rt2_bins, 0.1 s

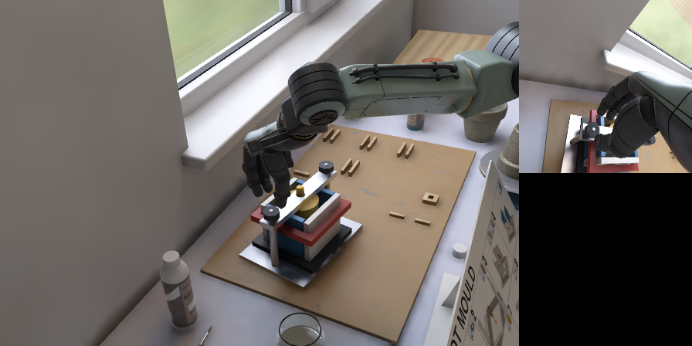R 647 342 944, 1 0 -100, 80 -60 0, 33, tips 15 28 148, 32 78 150, 9 83 151, -14 50 69. Camera 319 1020 1478, 38 -75 -55, -91 -41 -7

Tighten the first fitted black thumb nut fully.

0 126 122 135 128 128 137 152 128 129 127 128 128 128 128 128 128 128 128 130
